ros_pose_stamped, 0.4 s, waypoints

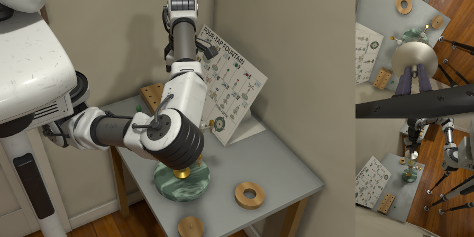R 558 -23 410, 0 -1 -100, -80 -60 0, 15. Base. Camera 103 -743 1063, 38 63 -67, 85 -52 0
pose: {position: {x: 0.5582, y: -0.0227, z: 0.4098}, orientation: {x: 0.895, y: -0.445, z: 0.003, w: 0.002}}
gripper: {position: 0.0146}
base: {forward: 0.0000, left: 0.0000, turn_left: 0.000}

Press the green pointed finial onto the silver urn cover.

pose: {position: {x: 0.5583, y: -0.0228, z: 0.4122}, orientation: {x: 0.896, y: -0.444, z: 0.004, w: -0.001}}
gripper: {position: 0.0272}
base: {forward: -0.0004, left: 0.0004, turn_left: 0.000}
